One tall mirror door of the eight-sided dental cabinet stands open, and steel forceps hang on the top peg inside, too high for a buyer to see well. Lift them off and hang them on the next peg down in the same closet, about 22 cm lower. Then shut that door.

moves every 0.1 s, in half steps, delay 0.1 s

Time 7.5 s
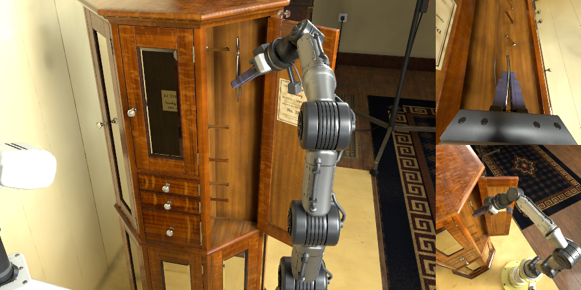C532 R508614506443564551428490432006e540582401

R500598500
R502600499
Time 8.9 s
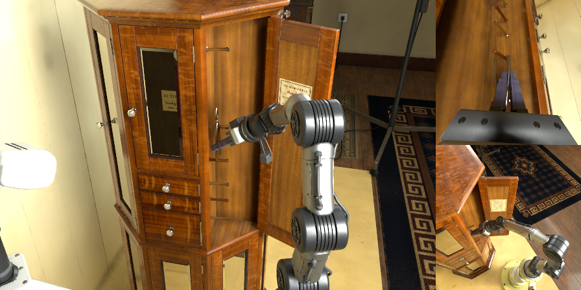C532 R495659509443564551427491432006e539586412

hold
hold
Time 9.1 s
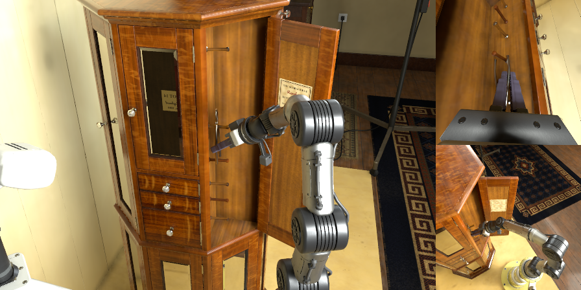C532 R495660509443564551427490432006e539586412

hold
R502500499500500500516
hold
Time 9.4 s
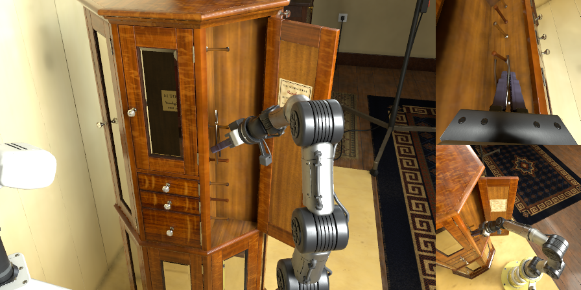C532 R495660509443564551427490432006e539586412

R500500500
hold
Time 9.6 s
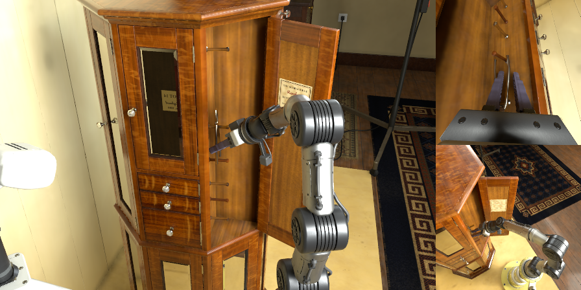C532 R495659509443564551427490432022e539586412

R504496498
R510490490
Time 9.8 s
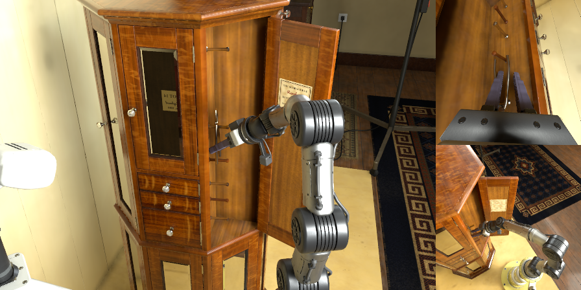C532 R495659509443564551427490432022e539586412

R522478481500502500478
R537466471500504500500
